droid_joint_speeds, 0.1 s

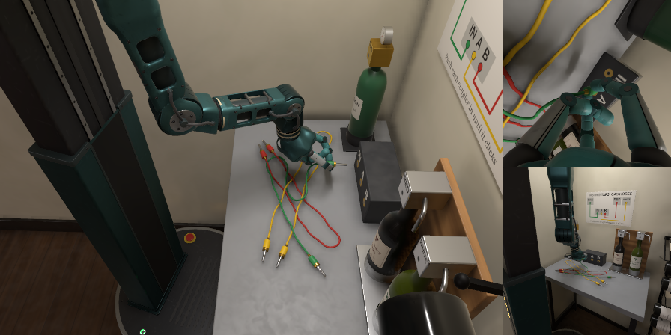R joints -44 1 79 -2 -75 28, 397 233 827, 68 20 -70, 68 20 71, 23, tips 0 29 107, 13 7 149, -14 8 150. Torso joints 829. Base. Camera 458 -484 1636, -23 61 -76, 95 33 -3

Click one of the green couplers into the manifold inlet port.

[-0.04, 0.10, -0.26, -0.02, 0.19, 0.00, 0.94, 0.000, 0.000, 0.000, 0.000, 0.000, 0.000, 0.000, 0.000, 0.000, 0.000, 0.000, 0.000, 0.00]
